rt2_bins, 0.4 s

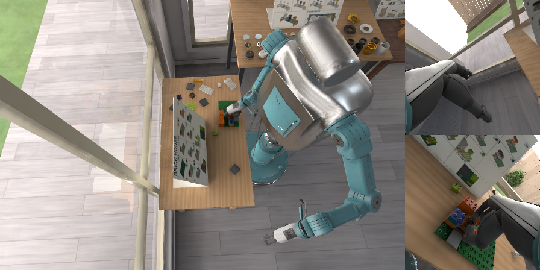R 217 -223 48, 0 0 -100, 91 -41 0, 8, tips 18 31 107, 18 62 108, 7 44 64. L 400 439 282, 0 0 -100, -100 0 0, 96, tips 15 12 123, 21 -106 124, 4 -106 125. Base. Camera 648 279 1332, -15 -34 -93, -89 45 -2

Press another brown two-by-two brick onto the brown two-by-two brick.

0 129 127 122 128 128 128 255 128 128 128 128 128 128 128 128 128 128 128 128 128 128 128 0 128 128 128 128 128 128 128 128 128 128 128 128
